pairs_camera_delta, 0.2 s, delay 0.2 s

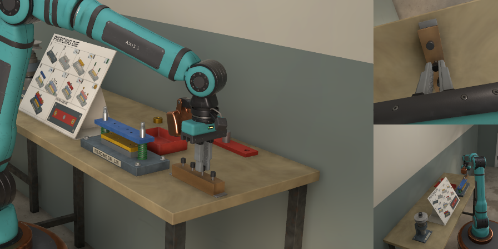R 40 104 1563, -3 96 28, -78 15 -61, 12. Base. Camera 590, 3 -96 -28

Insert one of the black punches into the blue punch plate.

position x=-4 y=-94 z=-22 rotation rx=+0.0 ry=+0.0 rz=-0.1 grip=-12 | base forward=+0 left=+0 turn_left=+0.0
